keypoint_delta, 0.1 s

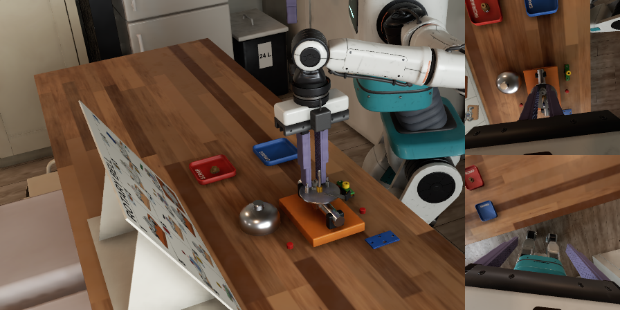R 112 450 1504, 0 100 0, 7 0 100, 128. L 101 619 963, 0 100 0, 93 0 36, 20. Base. Camera 1616, -5 50 87, 100 9 0

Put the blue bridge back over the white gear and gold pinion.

L500488500500500500500500500 B500500500
